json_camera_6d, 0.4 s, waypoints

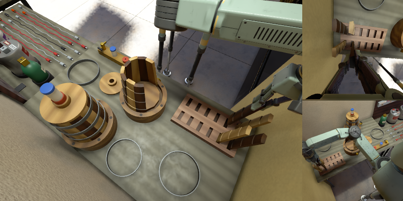R 340 11 454, -6 42 91, -88 -44 15, 11. Base. Camera 652, -1 -45 -89
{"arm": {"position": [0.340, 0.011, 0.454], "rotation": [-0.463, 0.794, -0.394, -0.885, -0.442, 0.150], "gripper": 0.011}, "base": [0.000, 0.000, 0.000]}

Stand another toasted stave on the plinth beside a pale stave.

{"arm": {"position": [0.289, -0.015, 0.446], "rotation": [0.182, 0.876, -0.447, -0.983, 0.151, -0.105], "gripper": 0.000}, "base": [-0.001, 0.000, 0.000]}
